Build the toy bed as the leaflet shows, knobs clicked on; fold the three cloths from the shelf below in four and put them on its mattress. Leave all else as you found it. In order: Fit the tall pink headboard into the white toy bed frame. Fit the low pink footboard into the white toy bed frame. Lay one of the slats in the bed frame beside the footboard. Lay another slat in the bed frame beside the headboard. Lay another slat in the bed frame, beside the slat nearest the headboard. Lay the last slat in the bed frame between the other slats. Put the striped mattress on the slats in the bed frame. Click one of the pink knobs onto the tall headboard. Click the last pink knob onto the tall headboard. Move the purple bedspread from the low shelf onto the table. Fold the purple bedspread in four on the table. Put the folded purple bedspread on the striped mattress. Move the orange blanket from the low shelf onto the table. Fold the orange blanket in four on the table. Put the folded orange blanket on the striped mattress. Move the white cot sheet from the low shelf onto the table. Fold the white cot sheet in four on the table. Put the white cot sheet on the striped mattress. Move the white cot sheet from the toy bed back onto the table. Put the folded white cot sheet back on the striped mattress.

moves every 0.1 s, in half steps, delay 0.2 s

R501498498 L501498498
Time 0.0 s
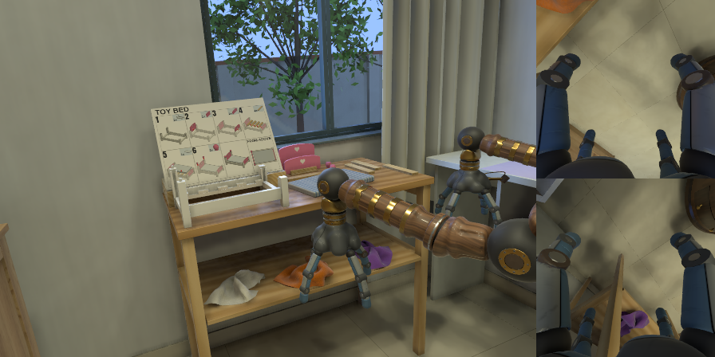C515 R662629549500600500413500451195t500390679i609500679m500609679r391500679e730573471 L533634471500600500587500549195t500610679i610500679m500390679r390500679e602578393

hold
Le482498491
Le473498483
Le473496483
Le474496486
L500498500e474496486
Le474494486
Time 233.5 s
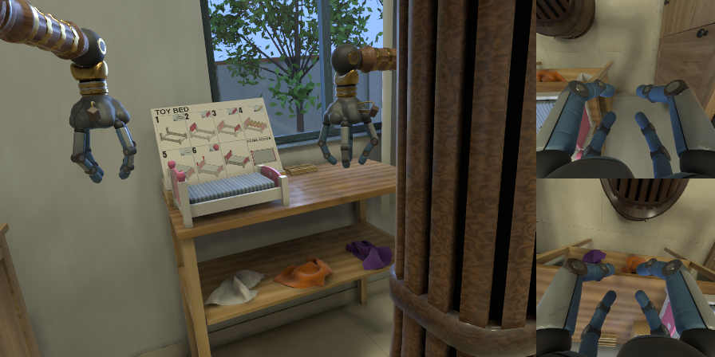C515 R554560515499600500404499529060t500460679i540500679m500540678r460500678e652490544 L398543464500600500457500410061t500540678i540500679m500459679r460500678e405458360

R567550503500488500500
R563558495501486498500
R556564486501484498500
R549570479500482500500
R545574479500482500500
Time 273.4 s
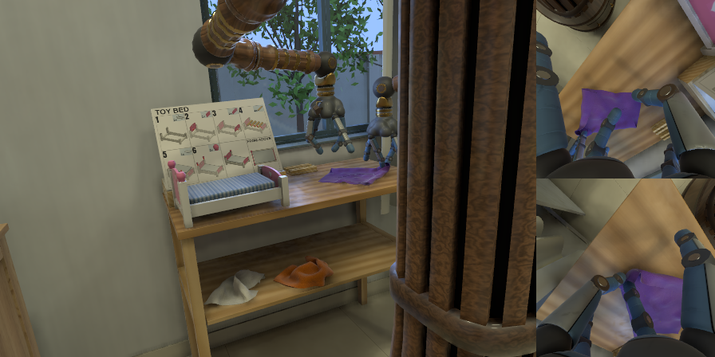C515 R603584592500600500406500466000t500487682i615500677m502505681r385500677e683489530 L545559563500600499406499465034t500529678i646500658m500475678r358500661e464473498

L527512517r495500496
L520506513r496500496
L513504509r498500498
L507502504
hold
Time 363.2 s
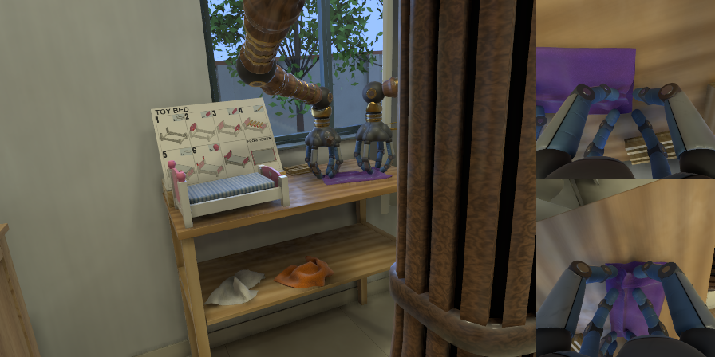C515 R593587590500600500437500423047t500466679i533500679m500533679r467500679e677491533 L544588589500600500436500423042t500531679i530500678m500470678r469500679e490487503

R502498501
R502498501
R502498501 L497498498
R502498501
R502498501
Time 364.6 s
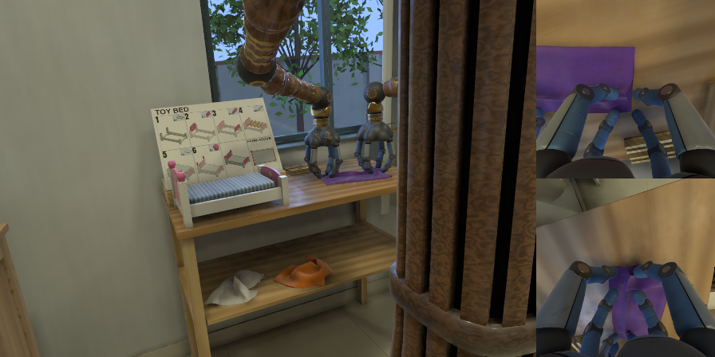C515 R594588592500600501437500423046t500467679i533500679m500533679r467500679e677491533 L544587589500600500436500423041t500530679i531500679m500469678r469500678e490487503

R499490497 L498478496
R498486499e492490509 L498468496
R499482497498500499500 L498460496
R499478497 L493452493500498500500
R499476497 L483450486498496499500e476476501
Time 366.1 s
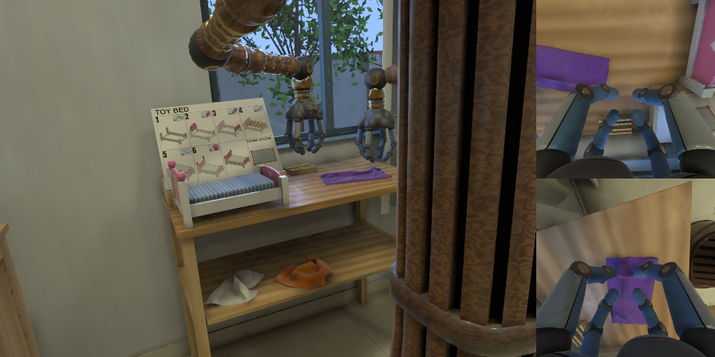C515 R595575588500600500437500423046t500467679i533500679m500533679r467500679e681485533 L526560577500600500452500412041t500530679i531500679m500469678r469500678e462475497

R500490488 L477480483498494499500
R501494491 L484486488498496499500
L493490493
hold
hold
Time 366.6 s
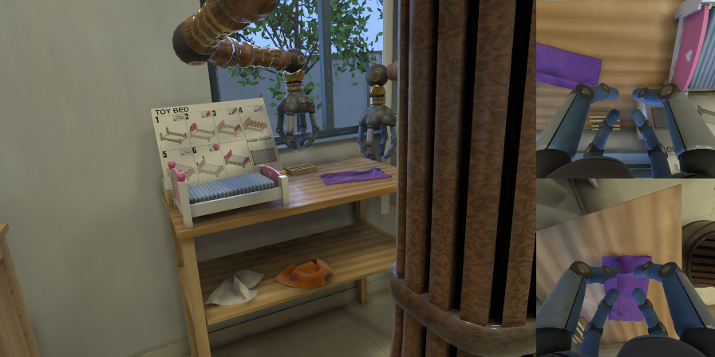C515 R595573585500600500437500423046t500467679i533500679m500533679r467500679e683484532 L520554573500600500457500410041t500530679i531500679m500469678r469500678e453471493

hold
R502496497 L508502498500502500500t500505500i505500500m500495500r495500500
R508496498 L521506501500504500500
R517496499 L534510503500508500500t500504500
R523496501 L544514505500512500500
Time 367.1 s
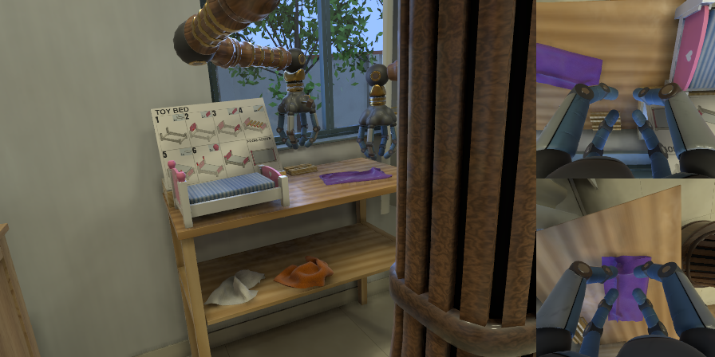C515 R595573585500600500437500423046t500467679i533500679m500533679r467500679e683484532 L521554573500600500457500410044t500532679i532500679m500468678r468500678e454471493

R528496501 L558518506502514501500e552506526
R532494502 L566520509502516501500e562504530
R533494500 L570520509500516500500
R533494500e515492491 L570524509500516500500
R532494502e515490491 L567524510503516499500
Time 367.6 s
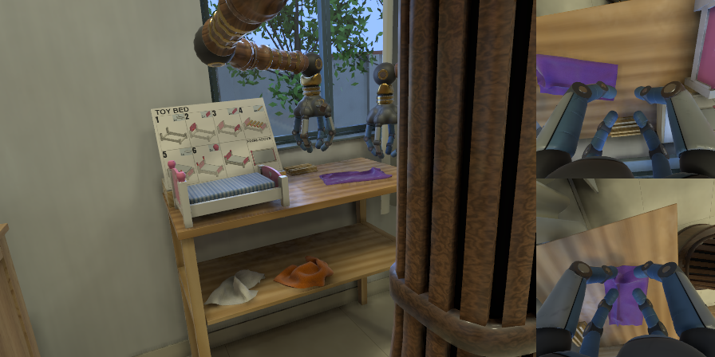C515 R603572586500600500437500423046t500467679i533500679m500533679r467500679e688483529 L536559576499600499445499416052t500536679i536500679m500464678r464500679e465472499

R532494502 L566528509503514499500
R534494503 L564532508
R534494503 L564536508
R535494501 L563538509e575518512
R533494500 L560538510
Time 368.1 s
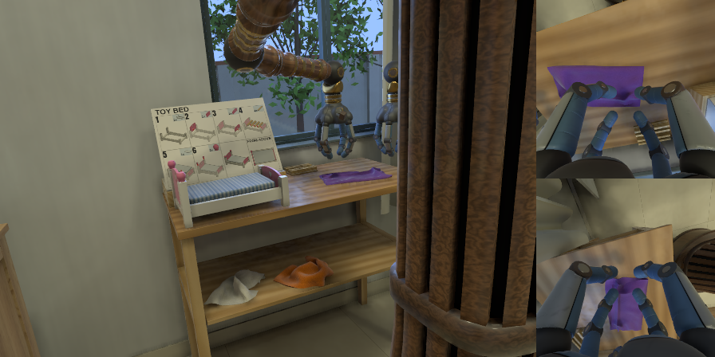C515 R612571587500600500437500423046t500467679i533500679m500533679r467500679e694481525 L555568579499600499437499423052t500536679i536500679m500464678r464500679e483477504

R528494501 L551532509
R523496501 L542526505
R516496501 L529520502
R510496499 L522514500
R506496499 L510506499
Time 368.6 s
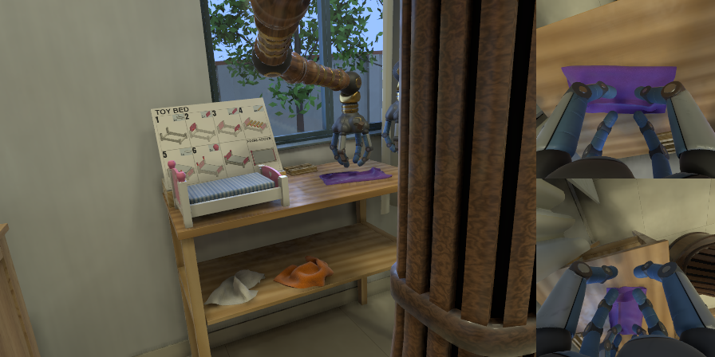C515 R621570588500600500437500423046t500467679i533500679m500533679r467500679e698480521 L570577582499600499437499423052t500536679i536500679m500464678r464500679e501482506

hold
R499498497
hold
hold
L499502497
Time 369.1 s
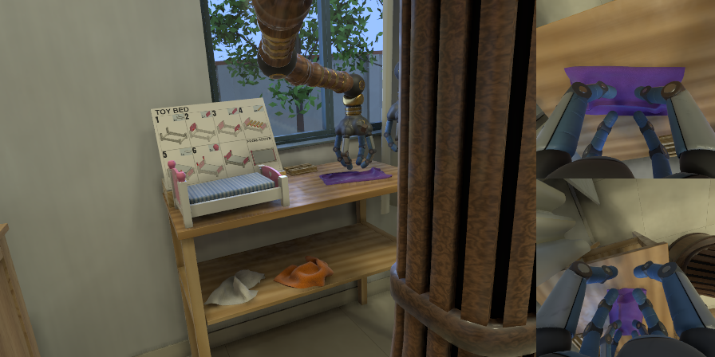C515 R622570588500600500437500423046t500467679i533500679m500533679r467500679e699480520 L572579582500600500437500423052t500536679i536500679m500464678r464500679e504483506

L499510497
L499518497
L499522497
L498524496
L498524496
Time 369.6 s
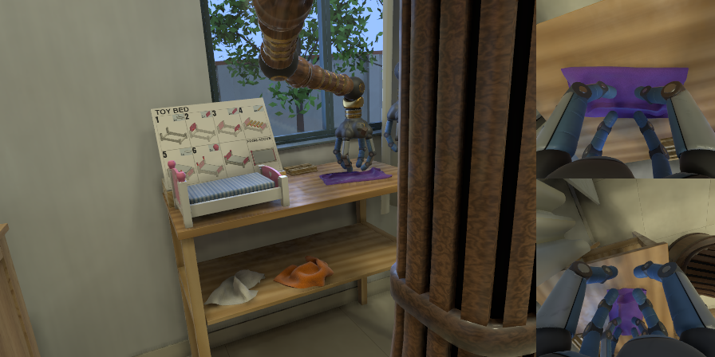C515 R622570588500600500437500423046t500467679i533500679m500533679r467500679e699480520 L572582583500600500437500423052t500536679i536500679m500464678r464500679e505485506

L499520497
L499512497
L499506497
Le513496501
hold
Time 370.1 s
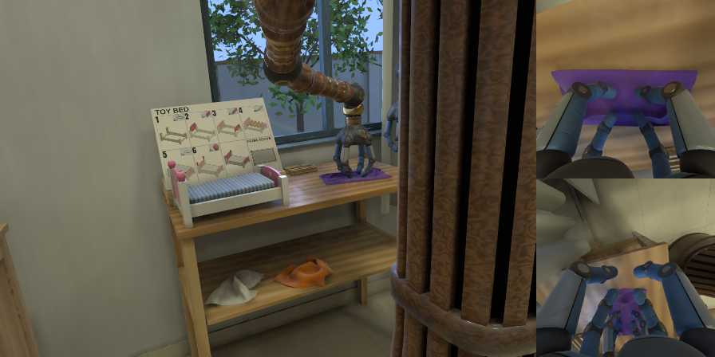C515 R622570588500600500437500423046t500467679i533500679m500533679r467500679e699480520 L572587583500600500437500423052t500536679i536500679m500464678r464500679e507488505

hold
hold
L498498496
L499502497
L499504497
L499504497
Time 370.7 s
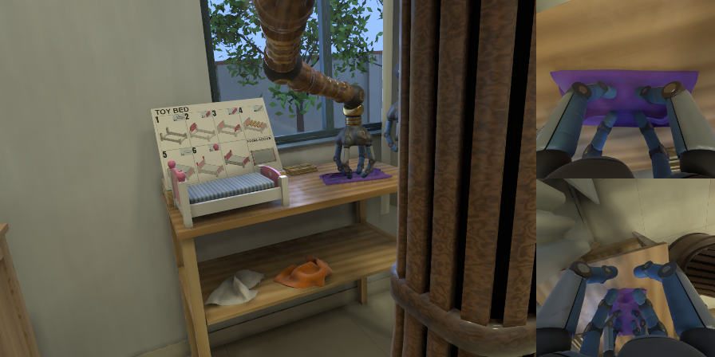C515 R622570588500600500437500423046t500467679i533500679m500533679r467500679e699480520 L572588582500600500437500422052t500536679i536500679m500464678r464500679e507487505

L498504496
Lm500500501
Li500499501r500500501
hold
Lm501499501
hold
Lt500498500i497499500m500503500r503500500
Lt500496500i495500500m500505500r505500500
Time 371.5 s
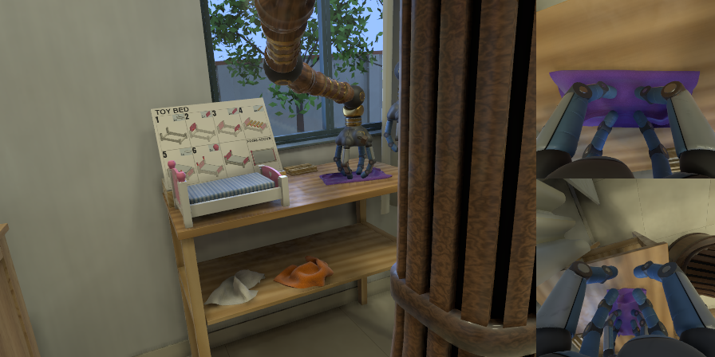C515 R622570588500600500437500423046t500467679i533500679m500533679r467500679e699480520 L572589583500600500437500423051t500536679i535500679m500465679r465500679e508488505

Lt500496500i495500500m500505500r505500500
Lt500496500i495500500m500505500r505500500
L499502494t500496500i495500500m500505500r505500500
Lt500496500i495500500m500505500r505500500
L498504496t500496500i495500500m500505500r505500500
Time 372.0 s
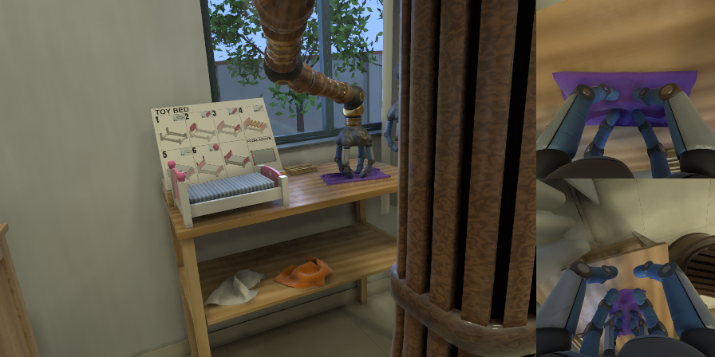C515 R622570588500600500437500423046t500467679i533500679m500533679r467500679e699480520 L572589583500600500437500423040t500530679i529500679m500471679r470500679e508488505

Lt500495500i495500500m500505500r505500500
Lt500495500i495500500m500505500r505500500
Lt500495500i495500500m500505500r505500500
Lt500495500i495500500m500505500r506500500
Lt500495500i495500500m500505500r506500500
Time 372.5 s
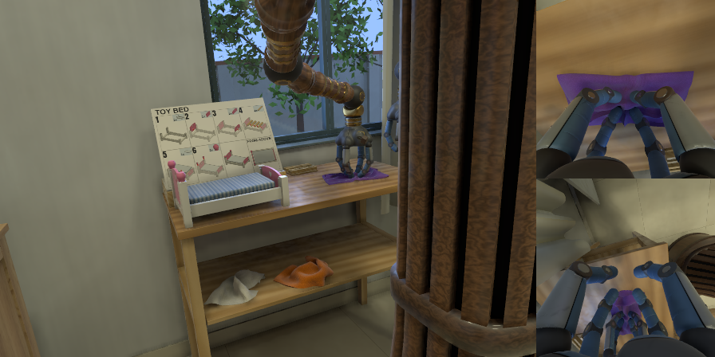C515 R622570588500600500437500423046t500467679i533500679m500533679r467500679e699480520 L572589583500600500437500423027t500524679i523500679m500477679r477500679e508488505

Lt500495500i495500500m500506500r506500500
L499504494t500495500i494500500m500506500r506500500
L499504494t500495500i494500499m500507499r507500499
L498504496t500494500i493500499m500507499r507500499
L498504496t500493499i498500499m500503499r508500499
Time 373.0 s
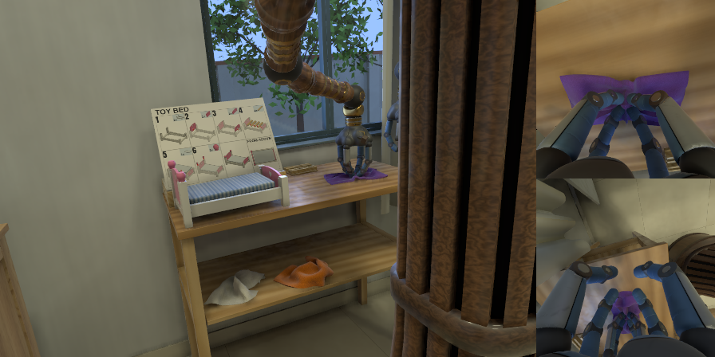C515 R622570588500600500437500423046t500467679i533500679m500533679r467500679e699480520 L572588583500600500437500423013t500517680i517500680m500484680r484500680e508488505

Lt500493496i490500495m500510495r510500495
Lt500485491i477500487m500523487r522500487
L500504496t500478486i467500479m499533479r531500478
Lt500477486i466500478m499534478r533500477
Lm500533477
L499506494
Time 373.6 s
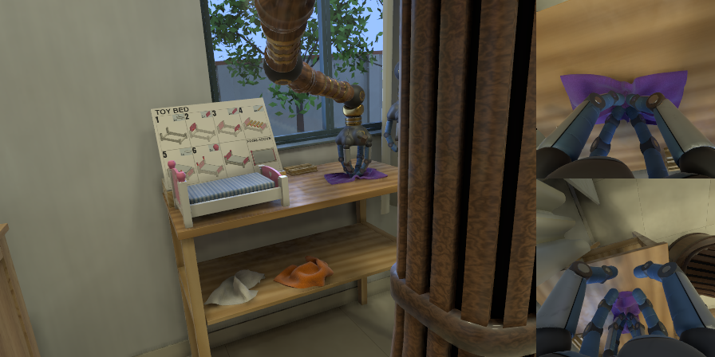C515 R622570588500600500437500423046t500467679i533500679m500533679r467500679e699480520 L572588583500600500437500423008t500514680i515500680m500486680r487500680e508488505

hold
L499504494
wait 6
L499506494
hold
hold
L499504494
hold
hold
L499506494
hold
hold
hold
L499504494
hold
hold
L499502494
L499498494
L499494494
L498488496
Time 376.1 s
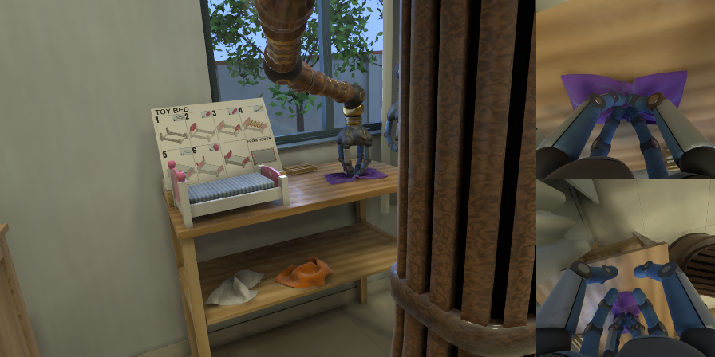C515 R622570588500600500437500423046t500467679i533500679m500533679r467500679e699480520 L572588583500600500437500423008t500514680i514500680m500487680r488501680e508488505

L498482496
L498476496
L499476497
L499476497
L498478496
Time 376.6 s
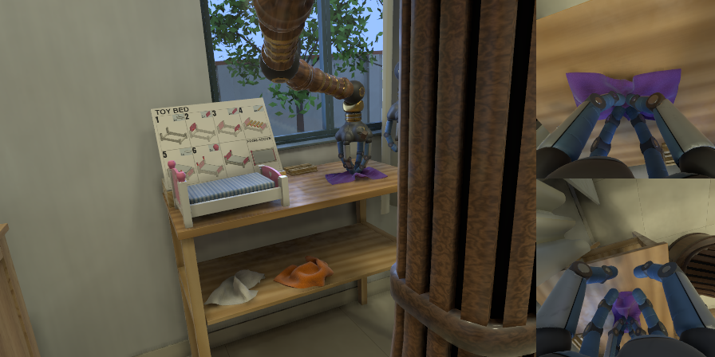C515 R622570588500600500437500423046t500467679i533500679m500533679r467500679e699480520 L572584582500600500437500423008t500514680i514500680m500487680r488501680e506486505

L498478496
L499480497
L499482497
L499486497
L499490497
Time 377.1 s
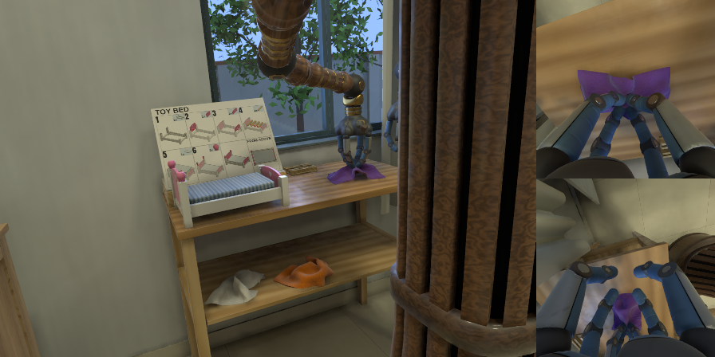C515 R622570588500600500437500423046t500467679i533500679m500533679r467500679e699480520 L572579582500600500437500423008t500514680i514500680m500487680r488501680e504484506

hold
hold
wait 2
L499490497
L499482497
L498474496e504482505
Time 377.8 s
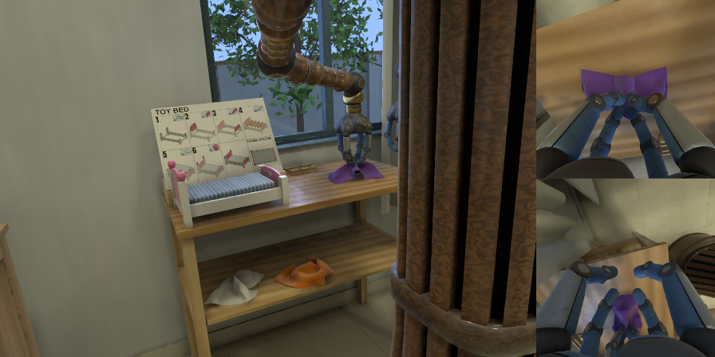C515 R622570588500600500437500423046t500467679i533500679m500533679r467500679e699480520 L572577582500600500437500423008t500514680i514500680m500487680r488501680e504483506

L498468496
L498460499
L499454497
L498450496
L494452494
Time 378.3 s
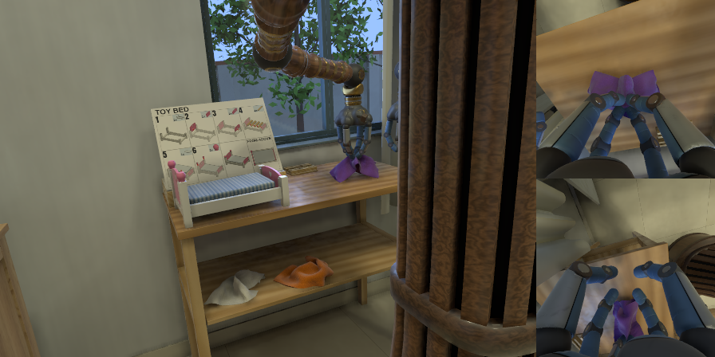C515 R622570588500600500437500423046t500467679i533500679m500533679r467500679e699480520 L572570582500600500437500423008t500514680i514500680m500487680r488501680e502478507

L494452491500498500500
L492454490498496499500e493478503
L490454489498490499500e491474504
L486454489500486500500
L485456486500486500500
